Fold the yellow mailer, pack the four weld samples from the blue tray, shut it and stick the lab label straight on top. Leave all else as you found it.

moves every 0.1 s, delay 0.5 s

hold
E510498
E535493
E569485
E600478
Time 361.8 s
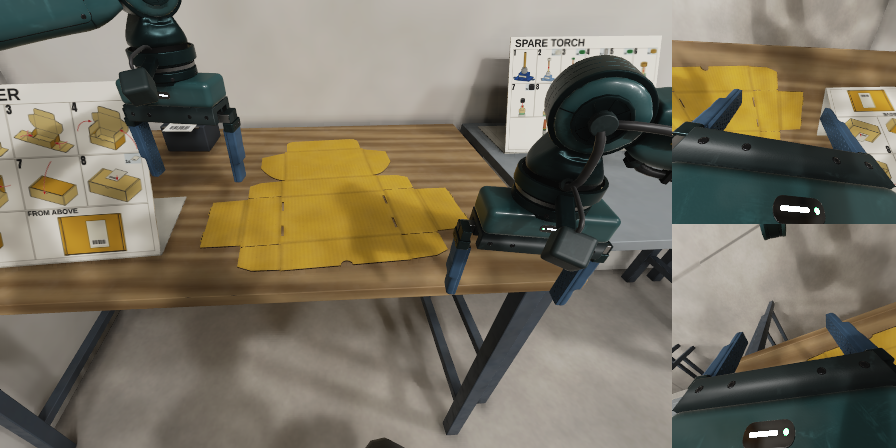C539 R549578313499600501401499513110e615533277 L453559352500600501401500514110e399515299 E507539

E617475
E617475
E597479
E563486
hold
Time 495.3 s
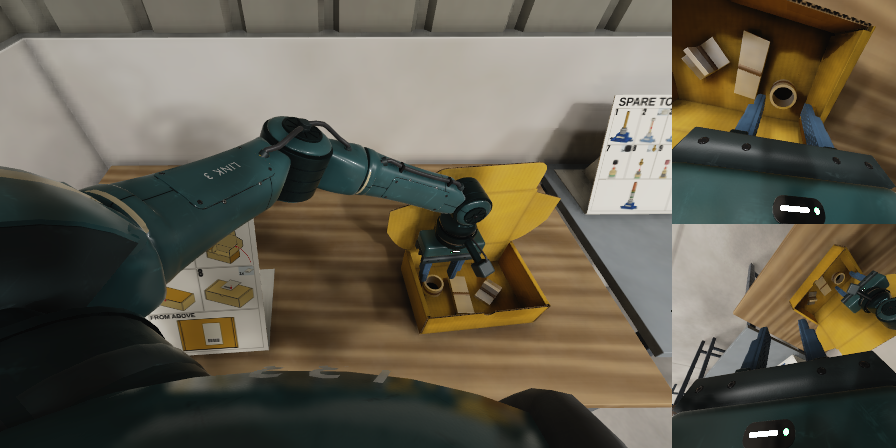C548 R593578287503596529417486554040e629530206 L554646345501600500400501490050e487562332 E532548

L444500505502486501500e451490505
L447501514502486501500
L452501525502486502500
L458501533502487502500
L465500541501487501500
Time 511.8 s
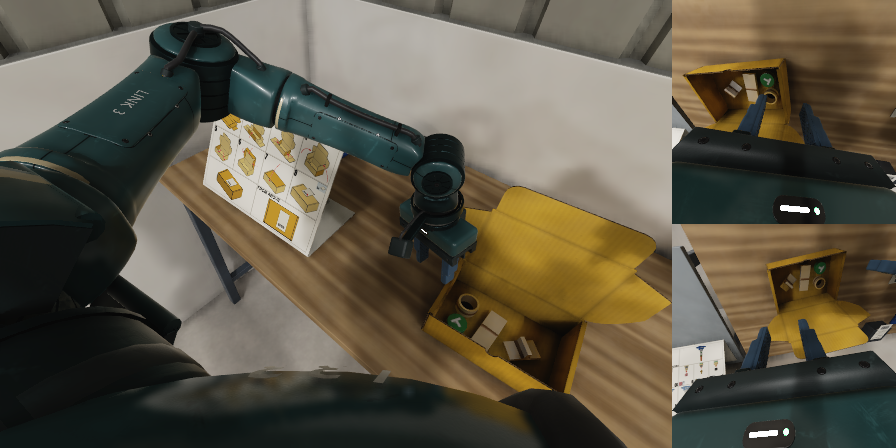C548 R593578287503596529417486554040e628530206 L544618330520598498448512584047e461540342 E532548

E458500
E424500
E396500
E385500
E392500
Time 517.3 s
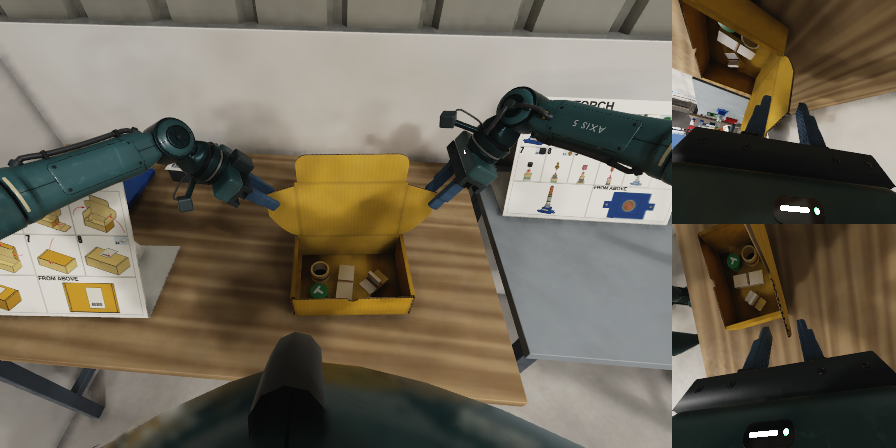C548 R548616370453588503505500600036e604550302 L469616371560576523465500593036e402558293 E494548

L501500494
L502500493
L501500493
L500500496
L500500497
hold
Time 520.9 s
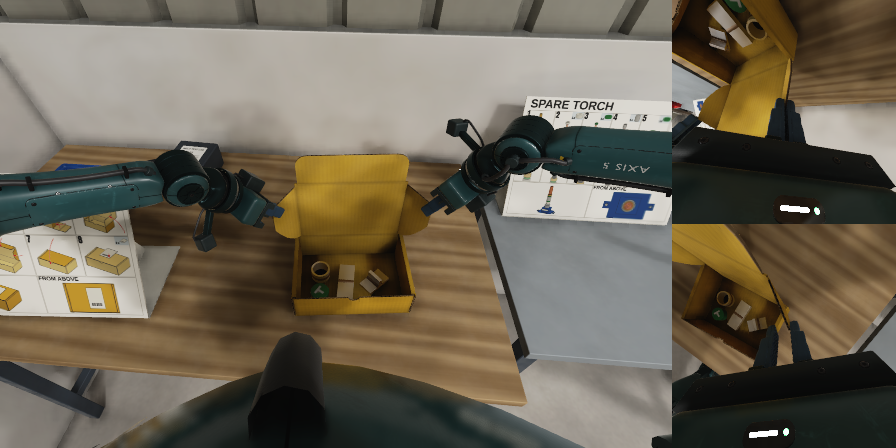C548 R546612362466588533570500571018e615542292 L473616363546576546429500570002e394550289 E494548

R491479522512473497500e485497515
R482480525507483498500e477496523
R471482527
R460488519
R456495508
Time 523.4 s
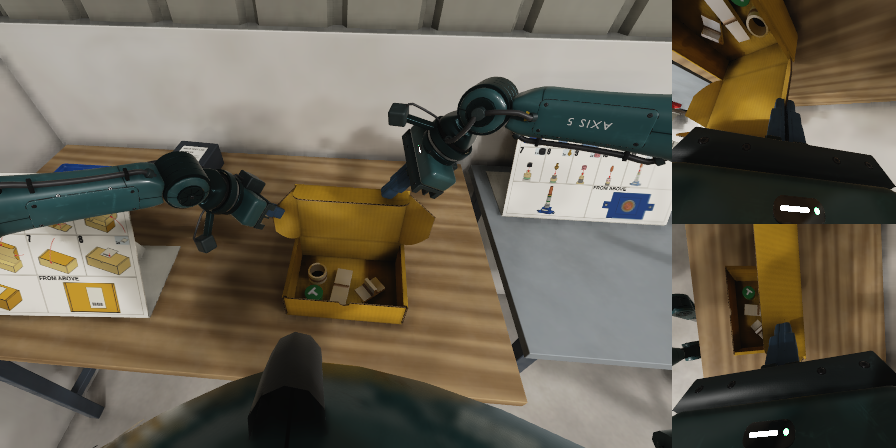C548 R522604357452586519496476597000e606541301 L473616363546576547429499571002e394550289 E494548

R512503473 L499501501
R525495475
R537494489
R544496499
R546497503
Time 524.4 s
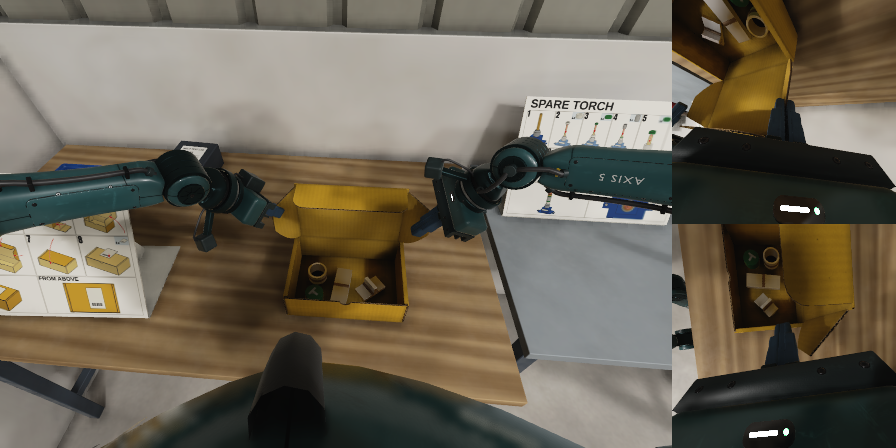C548 R542617351453586518496477597000e617545289 L473616363545576547429499570002e394550289 E494548

R475500524488500499500
R476501513491500499500
R490500505
hold
R500500500
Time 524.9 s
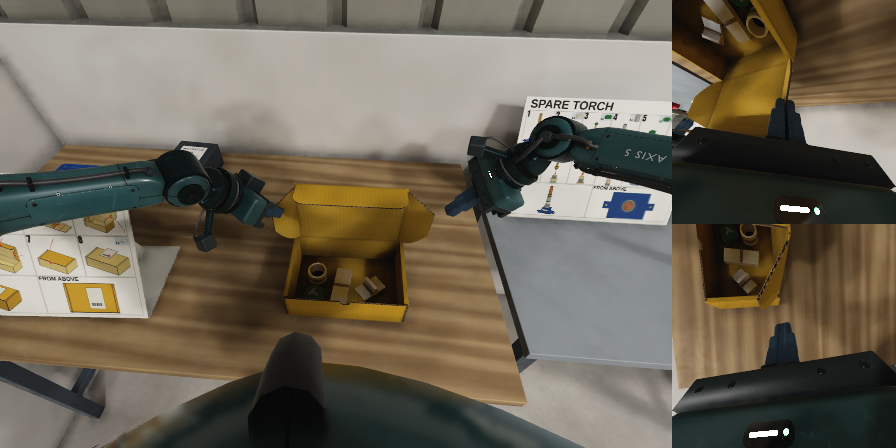C548 R555617366452587514496481598000e613547294 L473616363545576547429499570002e394550289 E494548

hold
hold
R500501500
R500502501
hold
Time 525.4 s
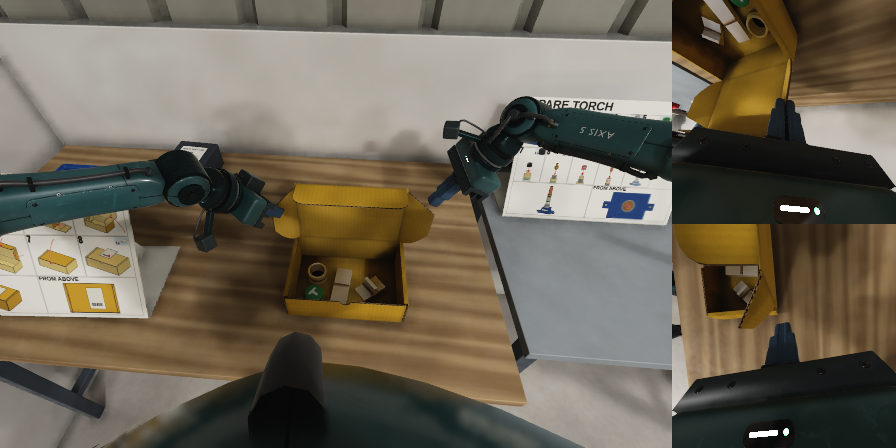C548 R549617370453588507495489599000e606547300 L473616363545576547428499570002e394550289 E494548

hold
hold
R497500491499502500500 L500501500500498500500
R494500483499505500500 L501501499500496500500
R493500479500506500500 L501501499500495500500
R493500479500505500500 L501501498500494500500
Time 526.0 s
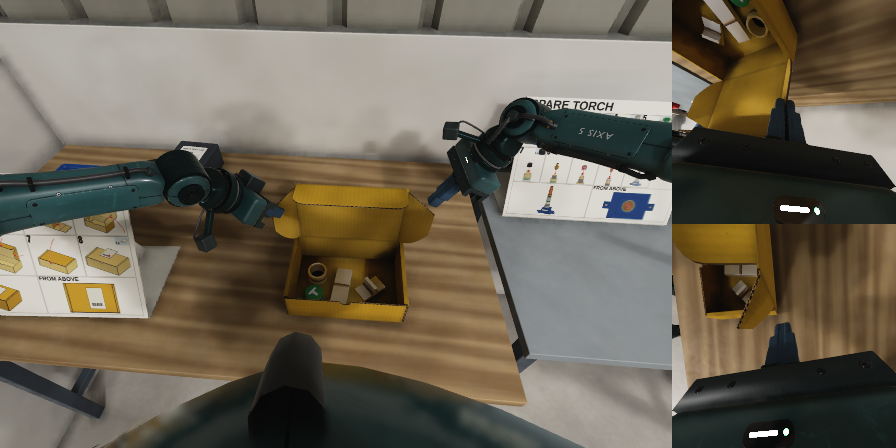C548 R549618370453588507496489599000e606548300 L473616363545576547429499570002e394550289 E494548

R492500481500504500500 L503502497500489500500
R491501484500503500500 L505502495501483500500
R490502486 L506503494501479500500
R488502487 L508502495501476499500e514517506
R486502490 L509502496501475499500e518515509
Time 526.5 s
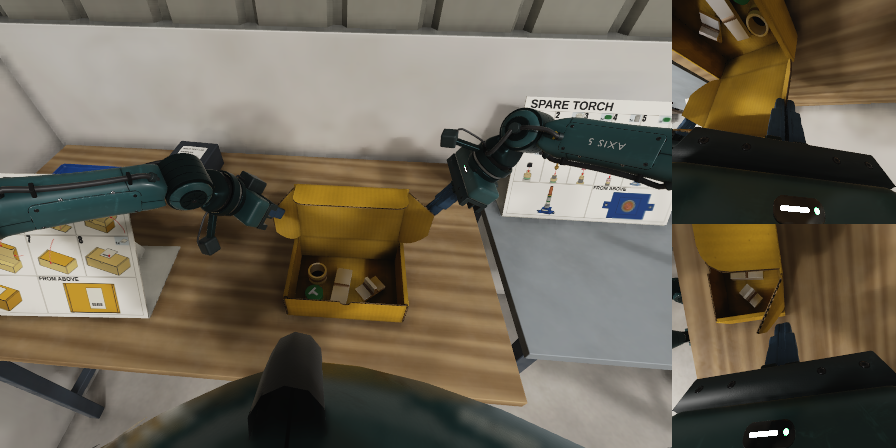C548 R547618363453588510502490599000e610546297 L473616362543576549425499566002e394551289 E494548

R485501492 L509502497502475498500
R485501494e495495506 L510502497502475498500
R485502495e494496506 L509503497503476498500
R490506491502500499500e499499501 L505507491510485497500
R495511486505500499500 L501512485518494497500
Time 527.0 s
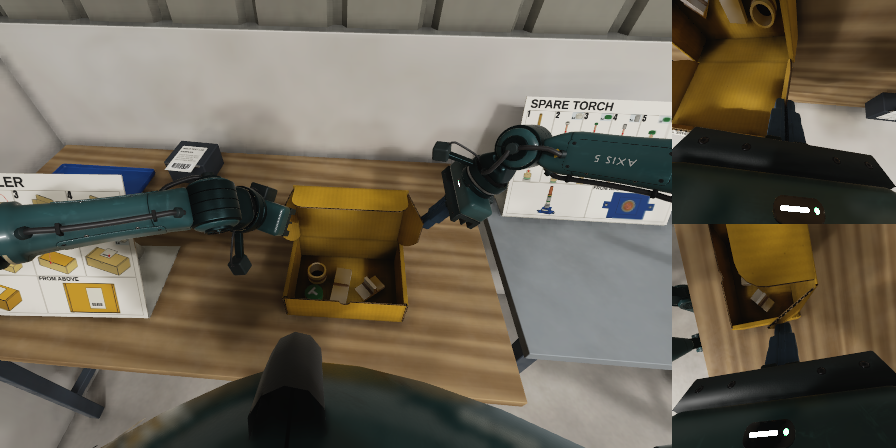C548 R541618355454588512506489599000e613545294 L477616359521574564405498533002e399559291 E494548

R498514483508500499500 L499516481523499497500
R499515484510500499500 L499518482522500498500e498528482
R500518485511500499500 L499521483521500498500e502527483
R501515489510500499500 L499521486519500498500e505525484
R507500502501501498500 L499515491511500498500e504516490
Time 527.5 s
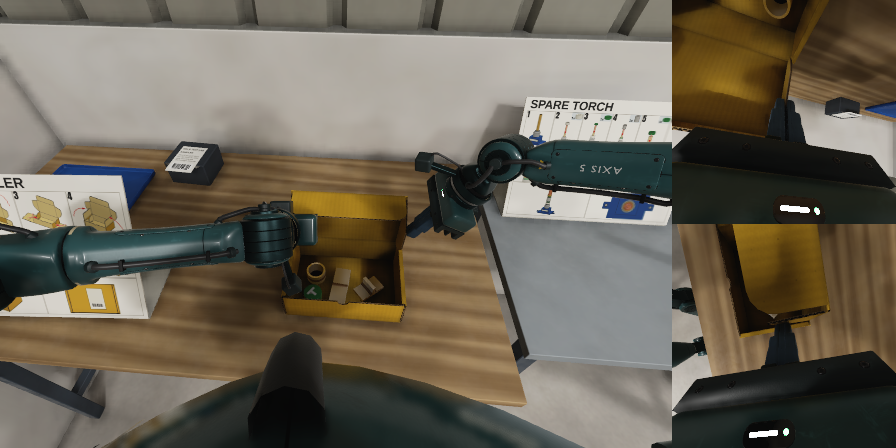C548 R535620350454588513505488599000e611544296 L480618355501565576400501501002e408566293 E494548

R513483518492501497500 L500508497503500499500
R508476530491501496500
R494479531493500497500
R475488523495500497500
R461497514497501497500
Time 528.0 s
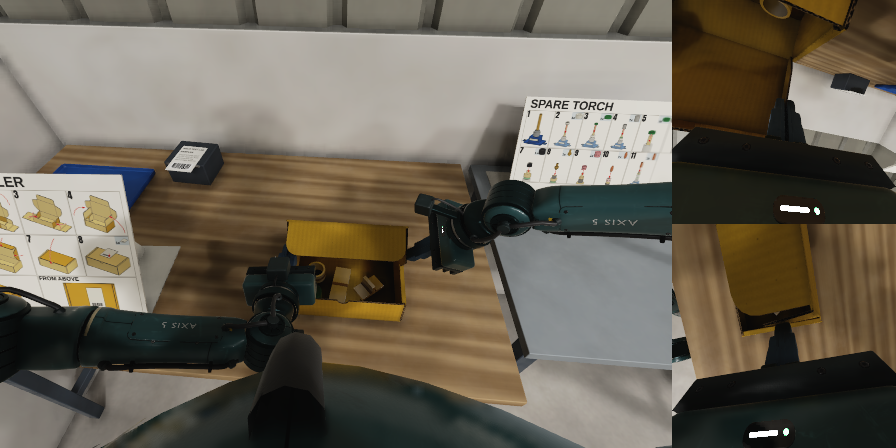C548 R536627344456586527505473596000e615545292 L479626346503526596400503502002e408583283 E494548

R459503505498501497500
R464504501
R470505497499500499500e478500514
R474505496e480499512
R485504497
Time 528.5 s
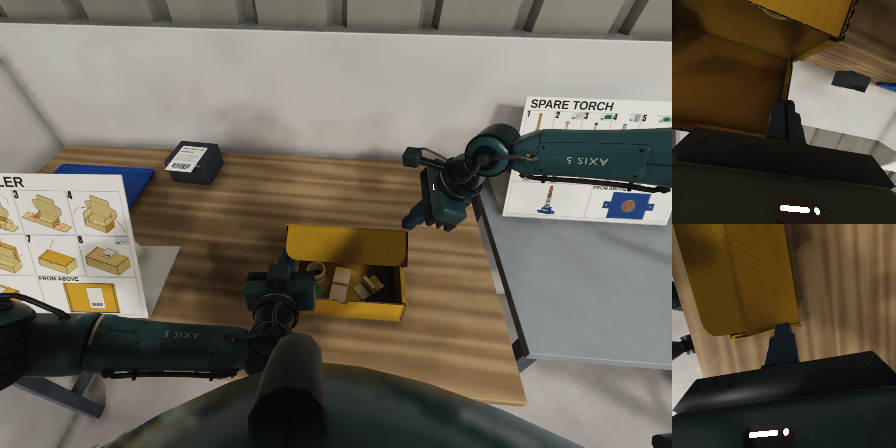C548 R529619356462591517505484599000e604542302 L479626346503526597400503502002e408583283 E494548

R494503498
hold
hold
L500500501500500500500
hold
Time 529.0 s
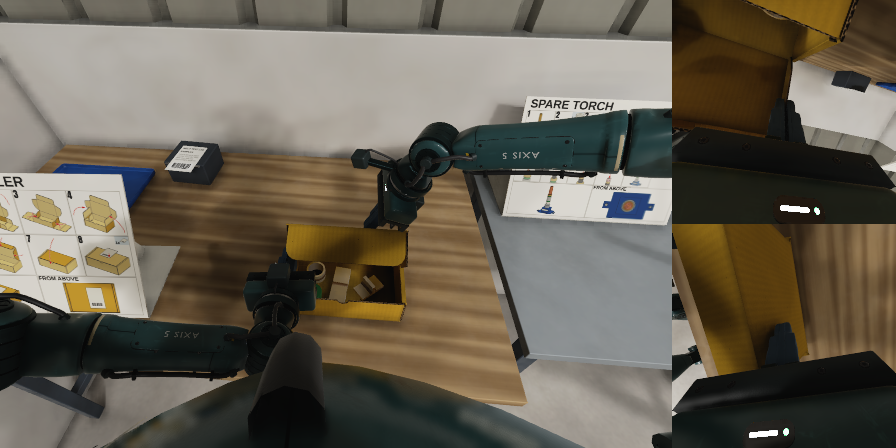C548 R515620356464592516505485599000e594541309 L479626346503526597400503502002e408583283 E494548

L500500501
hold
L500500500500500500500
hold
R499501499
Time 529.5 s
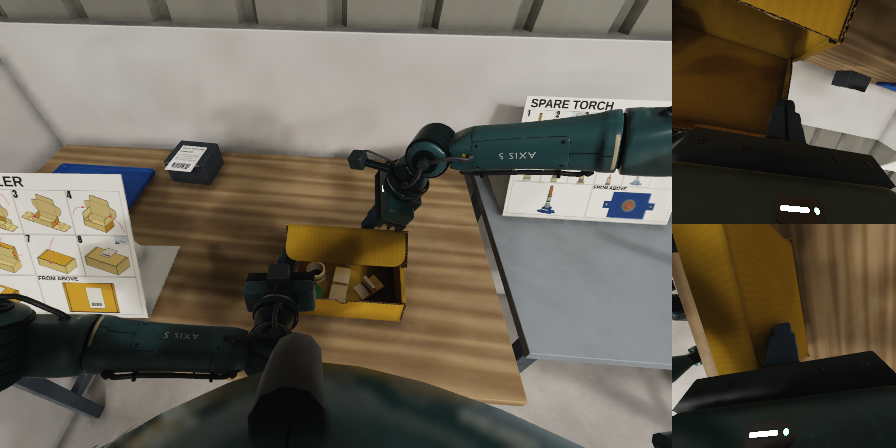C548 R514620355464592516505485599000e593541309 L479626346503525597400503502002e408583283 E494548

hold
L500500500500500500524
hold
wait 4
L500502499497500500500
L500507493487501500500
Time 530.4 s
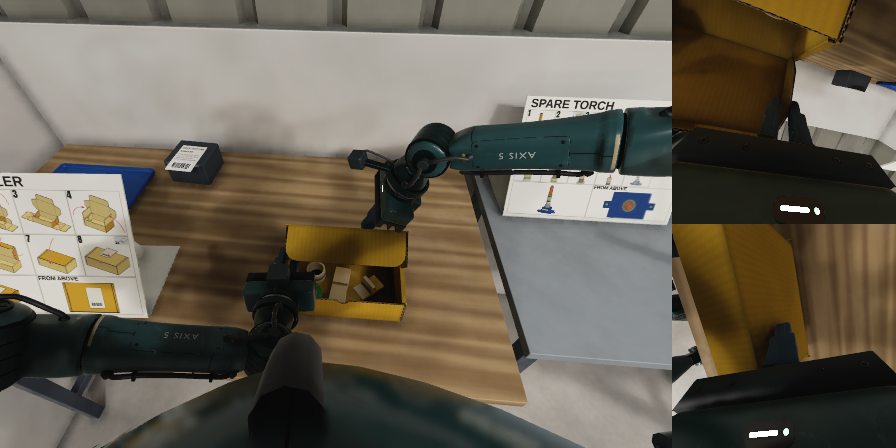C548 R514620355464592516505485599000e593541309 L479626346503525597400503502022e408583282 E494548

L499510488480503500500
L496509484478505500500e483484501
R499502498 L493506483479507499500e478480499
R499502497 L489503482481510496500e470475494
R499503496 L486501481483513494500
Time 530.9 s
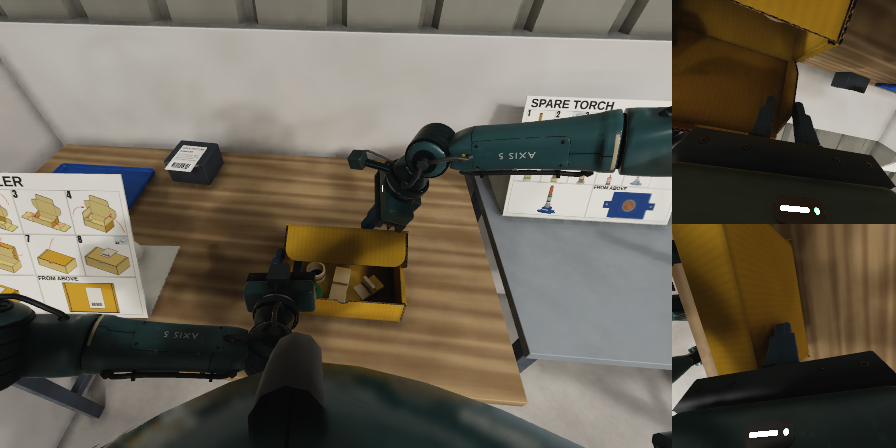C548 R514620355464592516505485599000e593541309 L479628344503533594400503502026e407583282 E494548

R499503496 L484500481483514493500
L486499483485513494500
R499502497 L492498489491508496500
hold
hold
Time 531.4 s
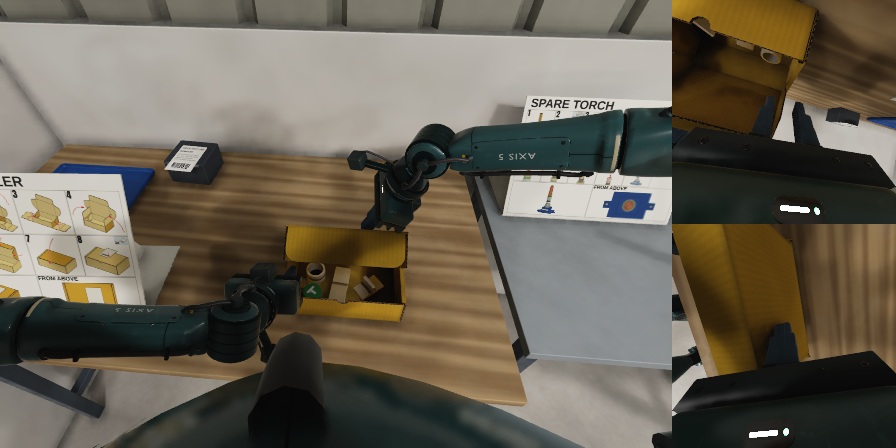C548 R514621355464592516505485599000e593541309 L476630336516561577401509513026e398575281 E494548

L501501499498500499474
R499504495 L508502487490503496500
R499506492 L515504474482506493500e500486507
R498507490 L521504469480507492500e503484511
R498508489 L525503472482506493500
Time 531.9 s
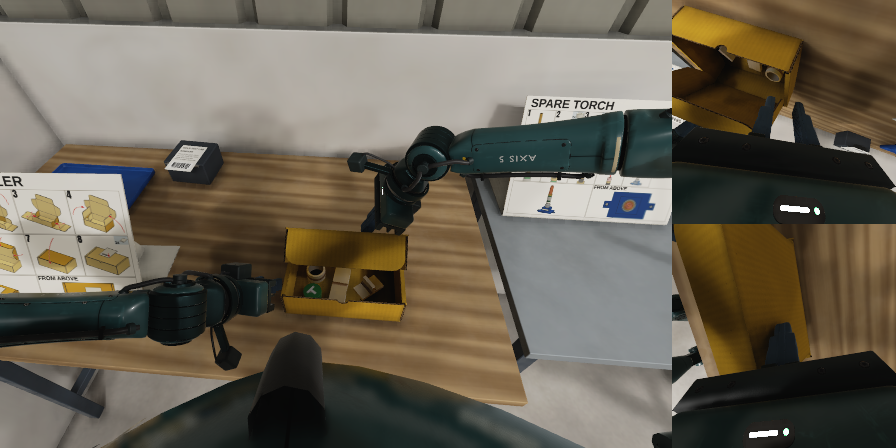C548 R514621354464592516505485599000e594542309 L471630331531572562405519525026e386564276 E494548

R499511488 L533503485488504496500
R499512487 L537503497
R500508491 L526502501
L510500500
R500502497500500500500
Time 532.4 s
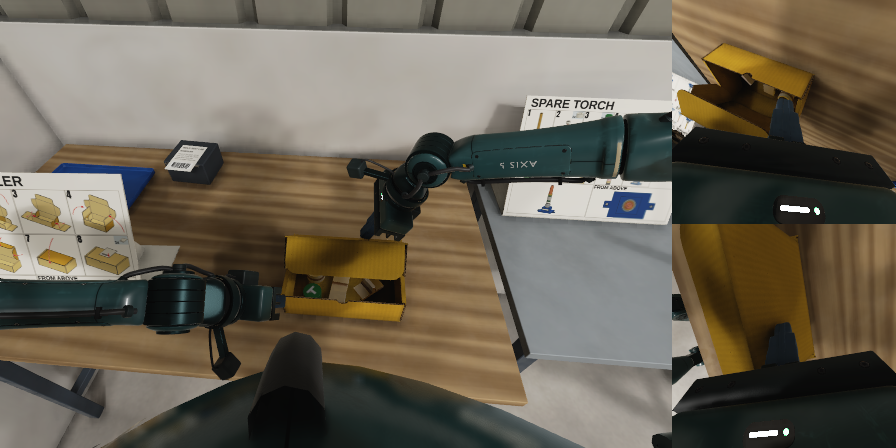C548 R514623352464592516505485599000e594542309 L478631321542581541410534526000e386560278 E494548

hold
hold
R501501499
hold
hold
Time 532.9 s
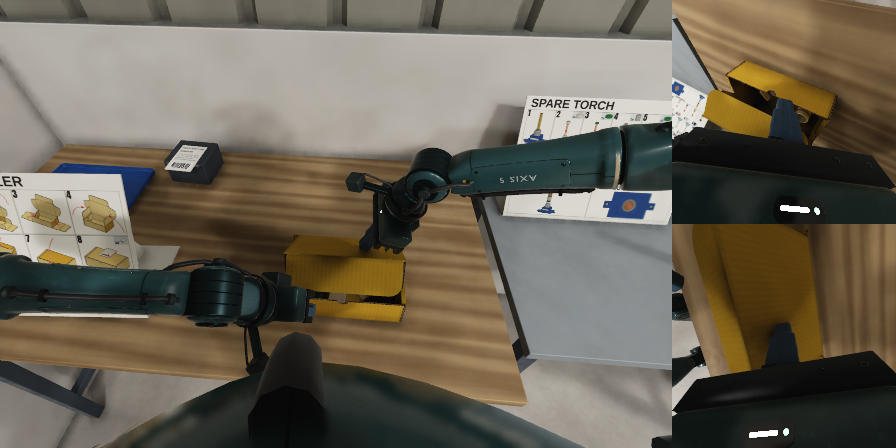C548 R513626348464592516505484599000e595543309 L490632318545582534411538525000e395562286 E494548

R501501498 L501501510
R500502496 L501502518
R500504495 L501504520e507494508
R500505495 L501507517
R500505495 L501508515
R500506494 L501508515
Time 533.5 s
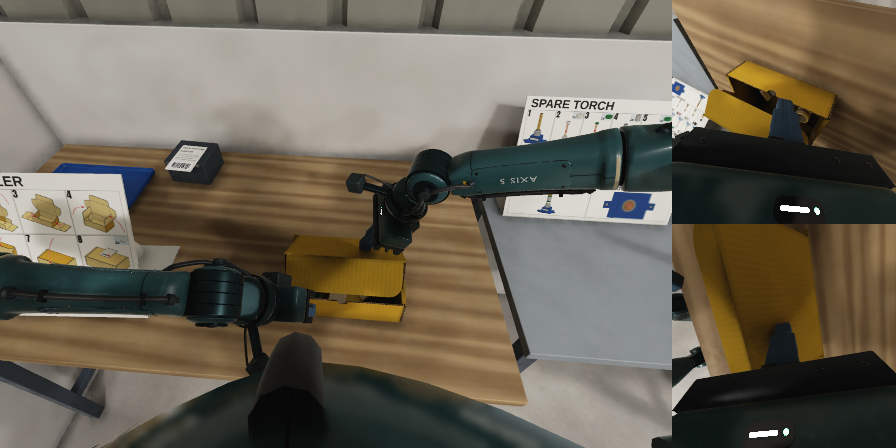C548 R513626348463592516505484599000e595544308 L490632318545582534411538525000e395562286 E494548

R500508493 L501509513
R500510492 L501508511
R500512491 L501506507
R500514490 L501503504
R500516490 L500501500
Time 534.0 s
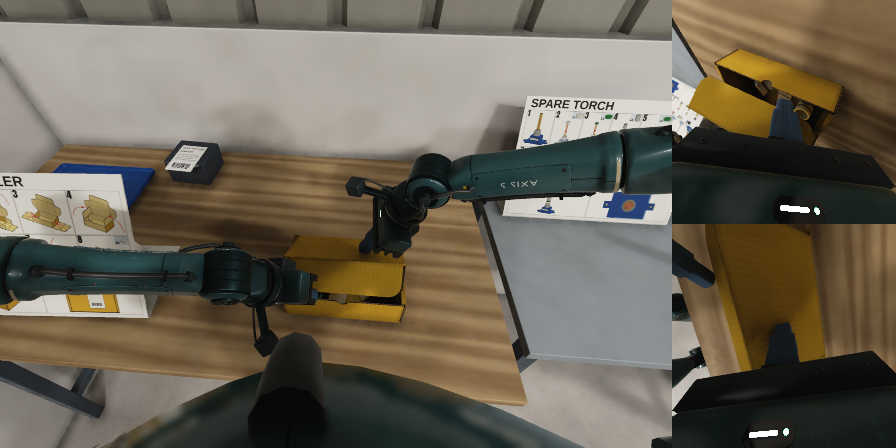C548 R513627347463591517505484599000e595544308 L491635328545583534411538525000e398561289 E494548

R500514493 L499502497
R500513493 L497499493
R501511493 L495496490
R501507493 L493493486
R500506493 L492492485
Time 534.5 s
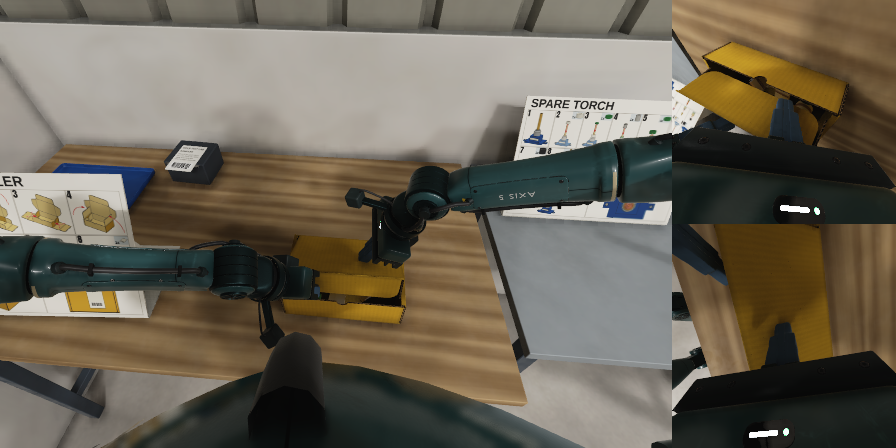C548 R513631344463592517505484599000e595546308 L491639331545582534411538525000e401562290 E494548

R500506493 L492492486
R499508492499500499500 L494493488
R498510492499500498500 L496496493
R497513491499500497500
R497514492
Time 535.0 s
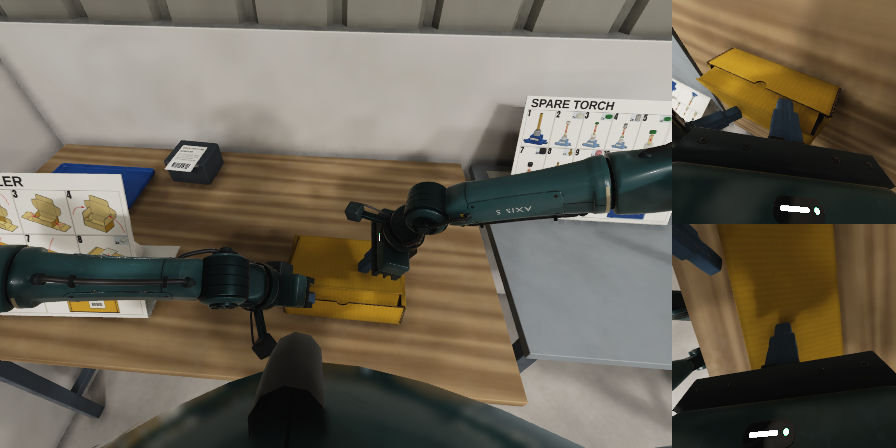C548 R513635341463591516505484599000e594548308 L489637326545582535411538525000e398563288 E494548

R497513493500500498500
R498511496
R499510498
R500506499
R500506499
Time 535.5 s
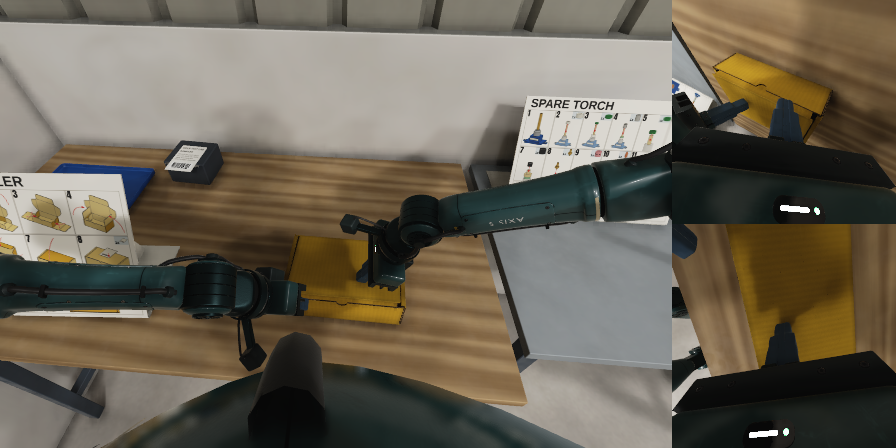C548 R512641338466593516505485599000e592551309 L487635323545582535411538525000e394562285 E494548

hold
hold
R500499498499501500530e500496501
R499492497 Le499497501
R499486496499501500500
R502481499502501500500 L498498498499499500500
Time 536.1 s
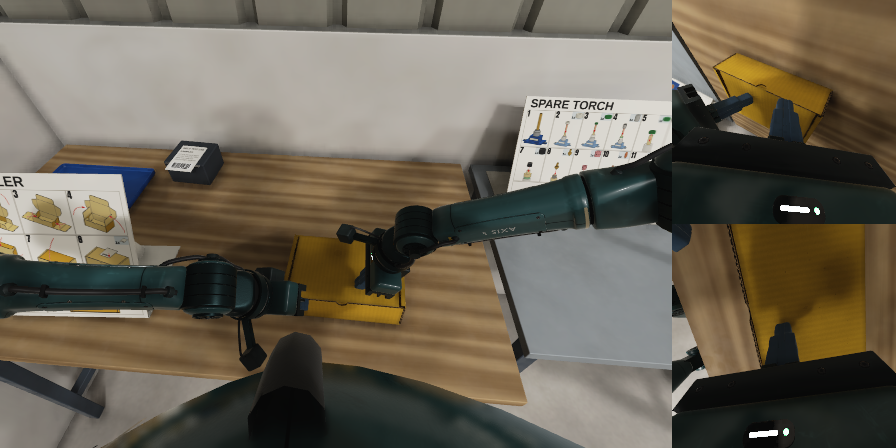C548 R511643337467593516505484599000e591553309 L487635323545582535411538525000e394562285 E494548

R517481507509499497500 L485493489495497502500
R533480515517496494500 L471487480490495504500
R541480519521495493500 L464484474487494506500e478473487
R542480519522494492500 L463484472486493506500e478474484
R542480519522494492500 L463484473486493506500e478475481
R538480517521495493500 L465485475487494505500
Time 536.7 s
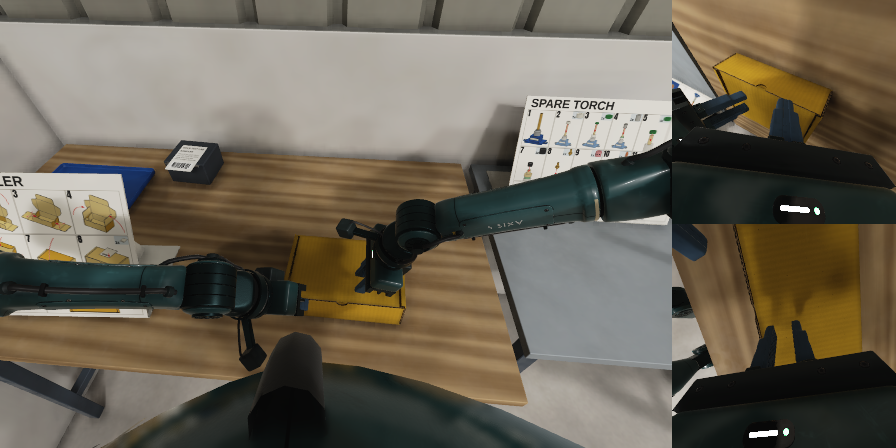C548 R512637336468593518506483598030e595548308 L486635322545583534411538524000e392560284 E494548

R524488510513497496500 L478490484492497503500
R509496504 L492496493496499502500
hold
hold
hold
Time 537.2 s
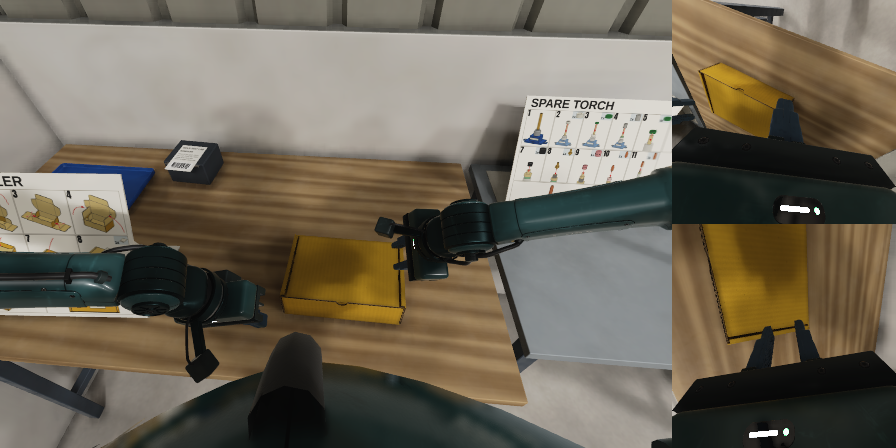C548 R533627345476583549492447585030e611544296 L467626309533593519406533505000e380547275 E494548

hold
hold
Re500501500 Le498502499
hold
Re501503499 Le498503499
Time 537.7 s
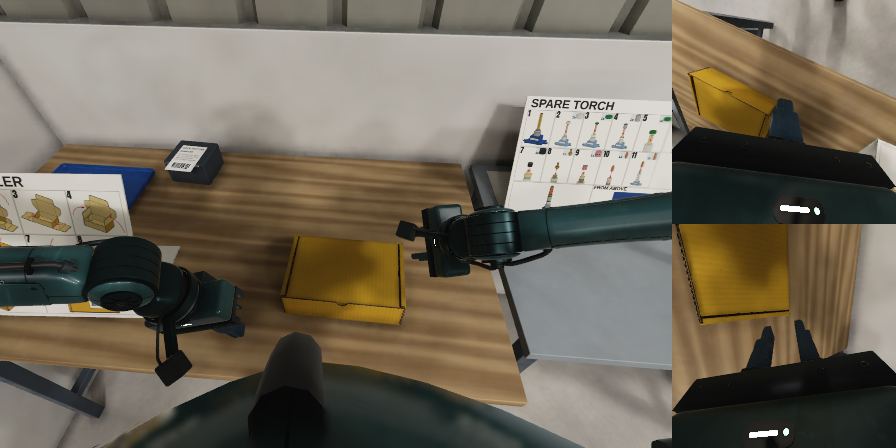C548 R537625347477580555489441580030e612544294 L463624306530594514405530501000e379546274 E494548

R500499500e502504498 Le498503499
Re502506498 Le498506498
Re502505498 Le498507498
Re502506498 Le498507498
Re503507497 Le498508498
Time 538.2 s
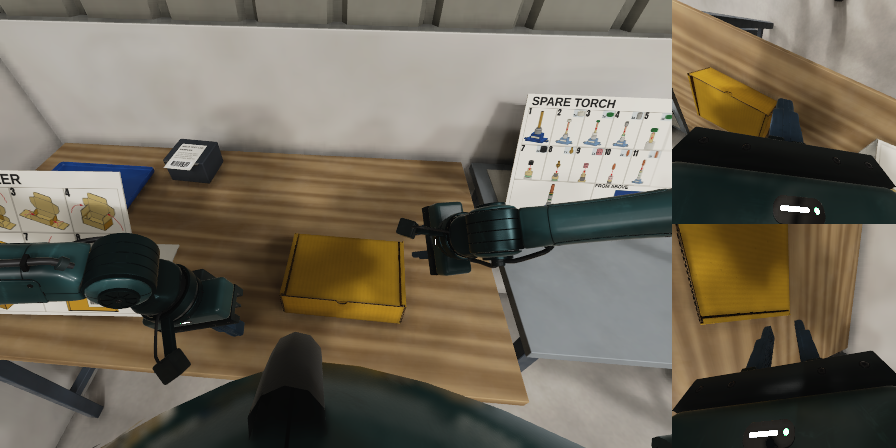C548 R537622347477580555489441580030e613543295 L463622306530594514405530501000e379545274 E494548

R500499500e503508497 Le498508498
Re503509496 Le497509497
Re502508497 Le497509497
Re502509496 Le497510497
R500499500e503511496 L500500500e499510497
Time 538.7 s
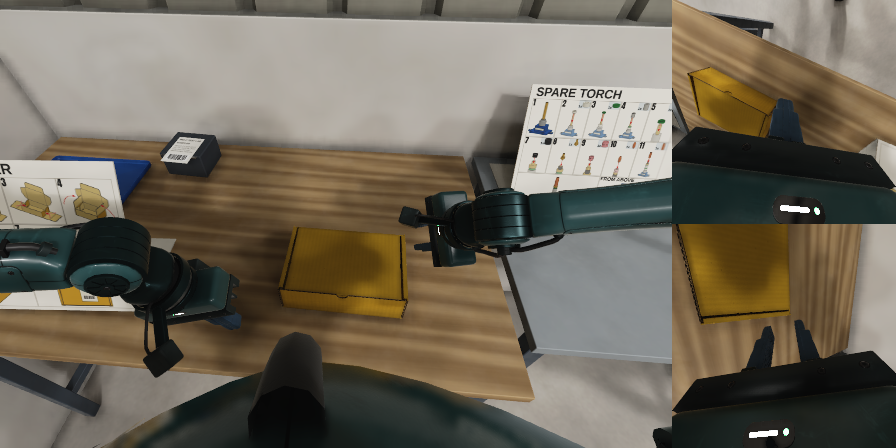C548 R537616347477580555489441580030e614539293 L463616306530594514405530501000e378542273 E494548

Re503513496 Le499512496
Re503512496 L499500500e499511496
R500500500e502512496 Le499511497
Re502512496 Le499512497
Re502513496 Le499513497
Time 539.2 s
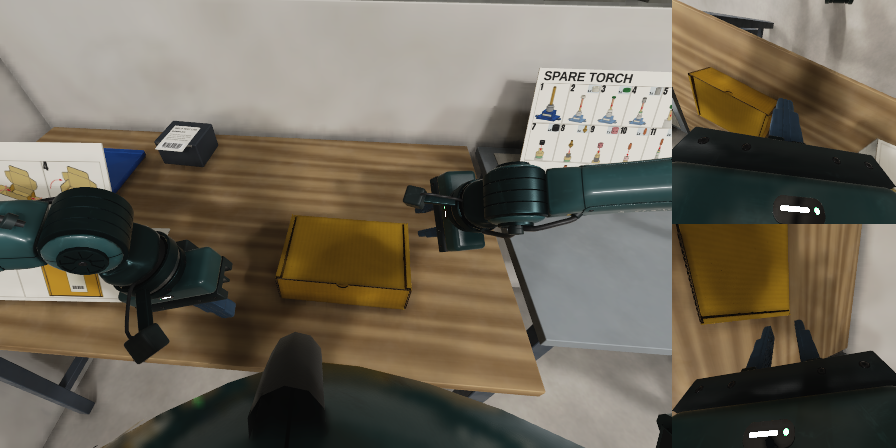C548 R537607347477580556489441580030e615534292 L463606306530594514405531501000e378537272 E494548

R500500500e502513496 Le499513498
Re501512497 L500501500e500511498
Re501511497 Le500510498
R500501499e501511497 Le500511498
Re501511497 Le500511498
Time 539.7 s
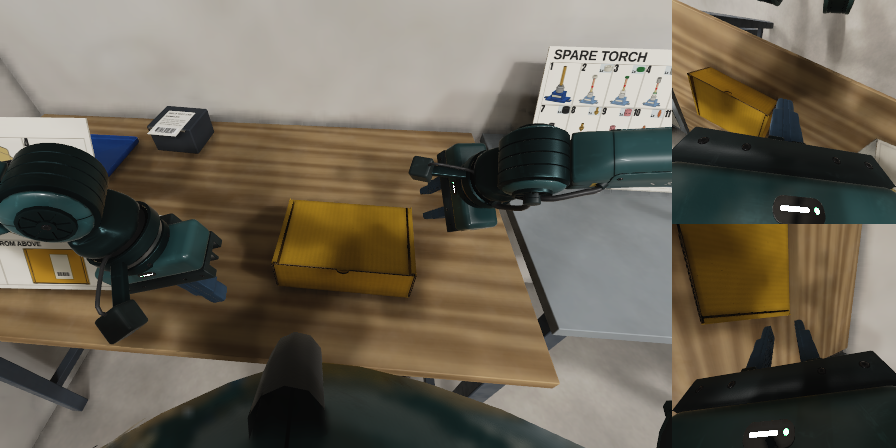C548 R537594347477580556489441580030e617529289 L463594306530594514405531501000e377532270 E494548

Re500511497 Le500511498
Re500513497 Le501512498
R499500500500499500500e500514497 L500501500e501513498
Re500515497 Le501513499
Re500514497 Le501512499
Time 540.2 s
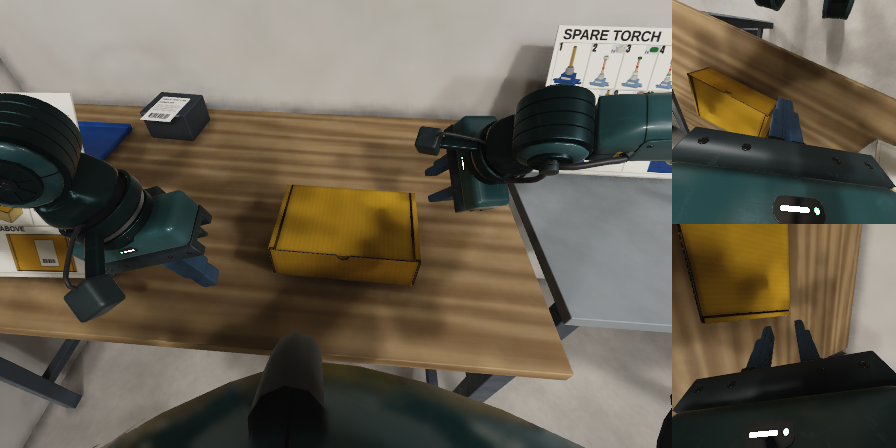C548 R537584347477580556490441580030e618526287 L463584306531594514405531501000e376528268 E494548

Re500513498 Le501512499
Re499512498 Le501512499
R500500500e499512498 L500501500e502512499
Re499513498 L499501500500500501500e502512499
Re499514498 Le502512499
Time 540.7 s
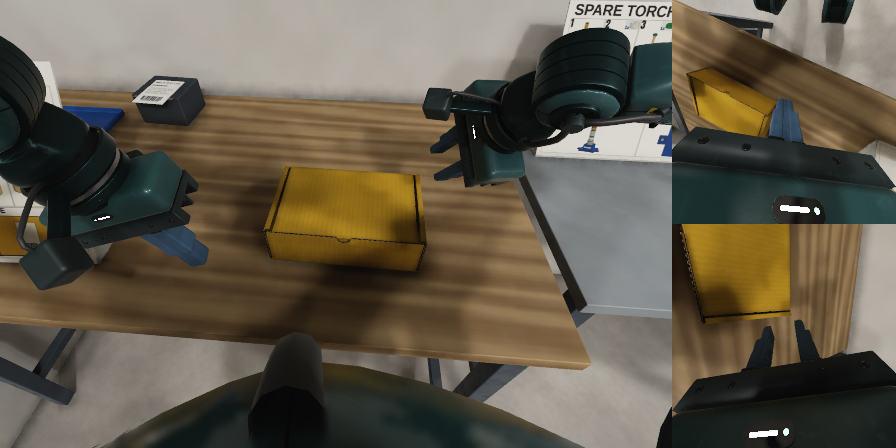C548 R537573347477580556489441580030e618522285 L463573306531594514405531501000e377523267 E494548

Re499514498 Le502513499
Re499513499 L501501500e502513500
R500500500e499510499 Le502510500
Re499508499 L500501501e501508499
Re499507500 Le501507499
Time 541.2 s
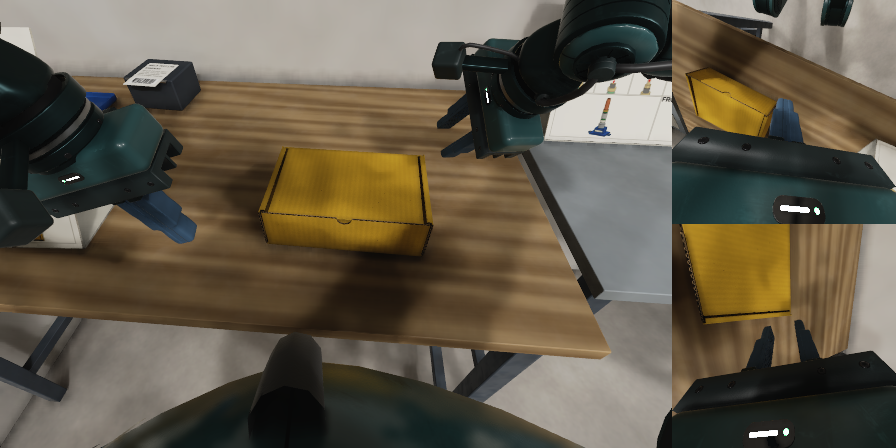C548 R537564347477580556489441580030e618518284 L463564306530594514405530501000e377519267 E494548

R500501500499500500500e499507500 Le501506500
Re499506500
R500501500 L500501500
Re500503500 Le500503500
hold
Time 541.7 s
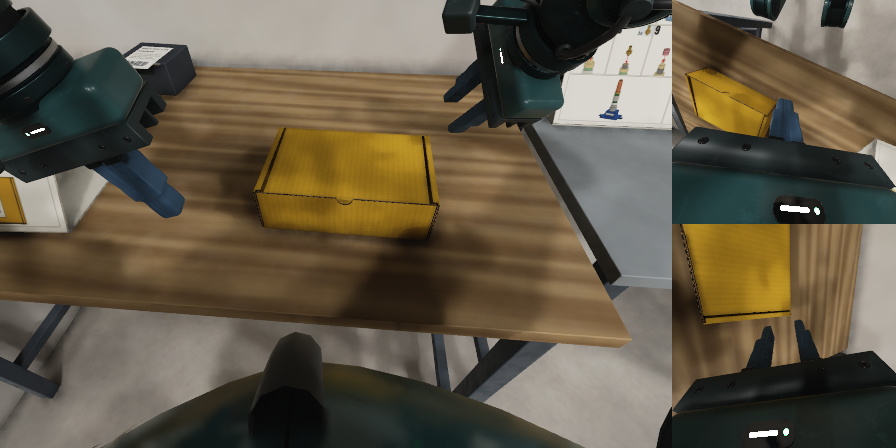C548 R537555347477580556489441580030e618515283 L463555306530594514405530501000e378516267 E494548

hold
hold
E503496
E514479
E528459
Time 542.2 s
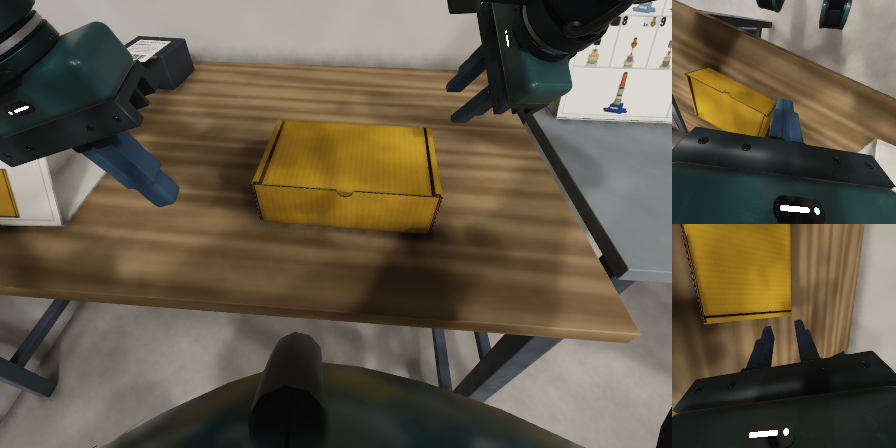C548 R537552347477580555489442580030e617514283 L463552306530594514405530501000e379515267 E494548

E534449
E527460
hold
hold
hold
hold
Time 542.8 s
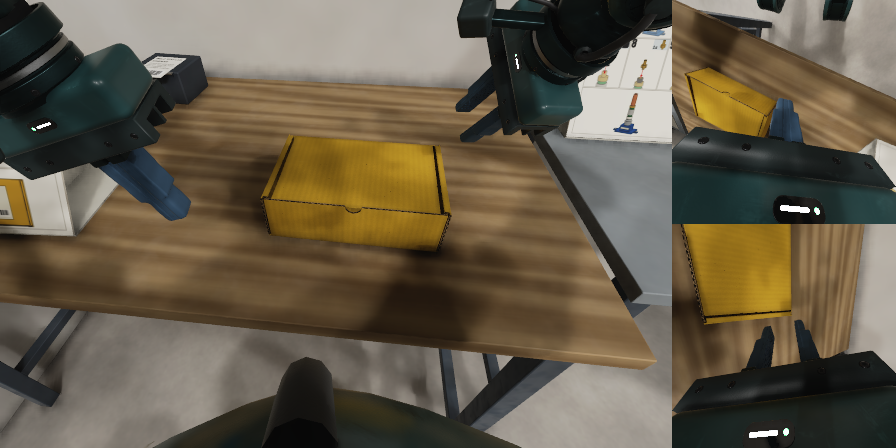C543 R545554343481580557495442581030e620516274 L468554307531594512405530507000e382517274 E498542

hold
hold
hold
B500502500
B501505500
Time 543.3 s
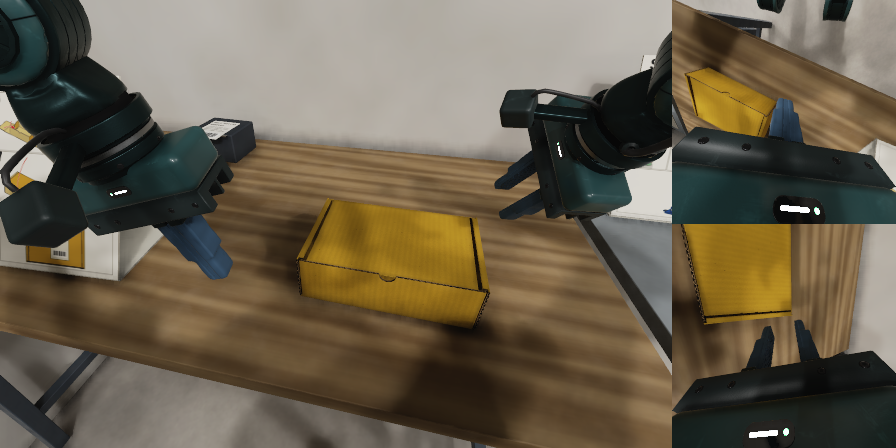C536 R553556339485580558501442581030e623519264 L474556309532594510406530514000e385519281 E502536

B502508499
B504512499
B505516498
B505520498
B505523498
B506526498
B508528497
B509531497
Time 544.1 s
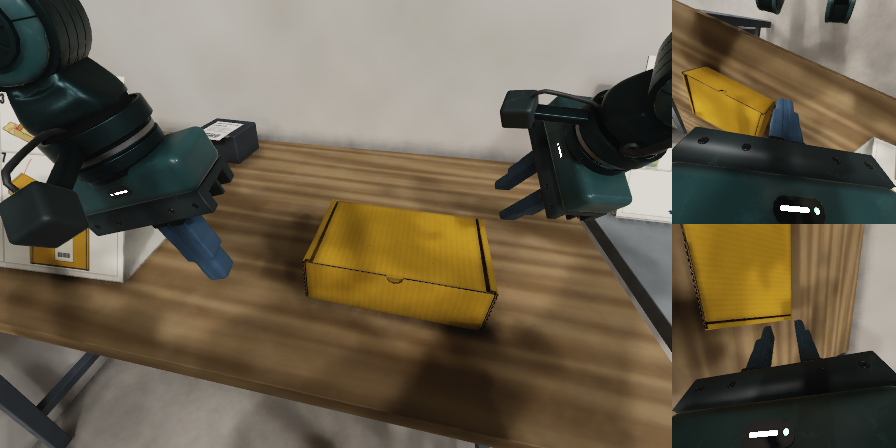C536 R553556339485580558501442581030e623519264 L474556309532594510406530514000e385519281 E502536

B509533497
B509535497
B509537497
B510538496
B510539496
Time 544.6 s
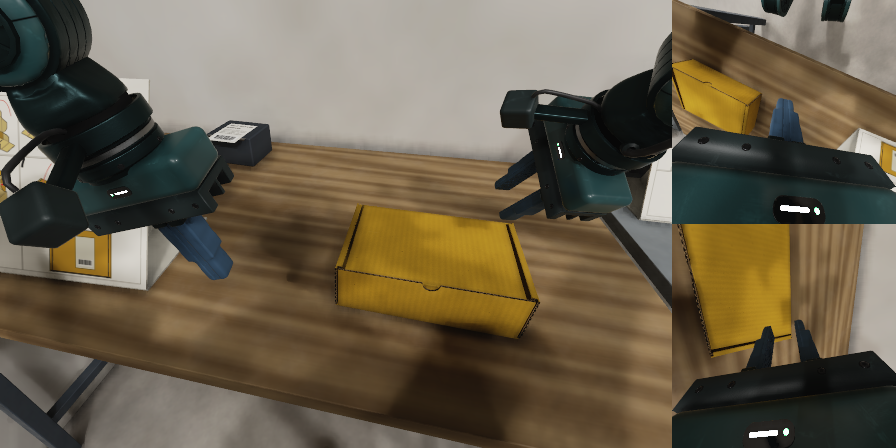C536 R553556339485580558501442581030e623519264 L474556309532594510406530514000e385519281 E502536

B510540496
B510540497
B511540497
B511539496
B510538496
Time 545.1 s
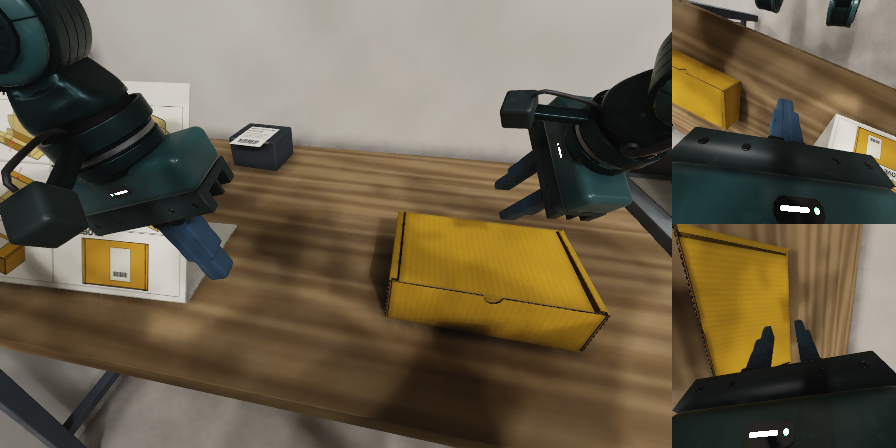C536 R553556339485580558501442581030e622519265 L474556309532594510406530514000e383519282 E502536

B509537496
B509536497
B509534497
B508531497
B508529497
